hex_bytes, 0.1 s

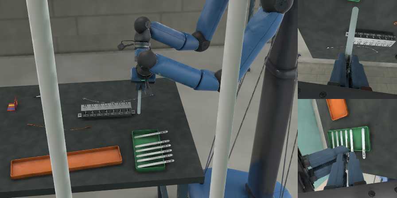R -35 978 1657, -5 86 -50, -12 50 86, 10. L -36 999 1631, -13 84 53, -99 -10 -8, 12. Base. Camera 1242, 0 55 84, 100 0 0

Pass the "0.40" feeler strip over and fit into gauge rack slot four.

8027FD7FB800800800FF5800800800800800800E38800800800
